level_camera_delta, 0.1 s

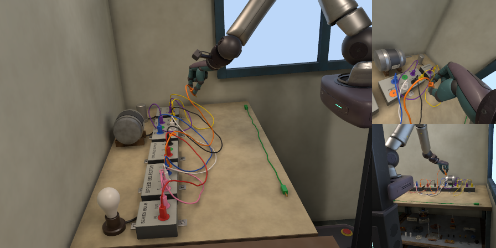R -2 385 1201, -28 95 11, -49 -24 84, 1, tips 15 35 123, 16 58 125, 7 45 63, -10 43 56, -22 42 51. Base. Camera 580, -3 40 92, 100 8 0

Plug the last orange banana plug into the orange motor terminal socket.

R454510472485513517499t503527489i505473487m500500500r500500500l500500500 B500500500
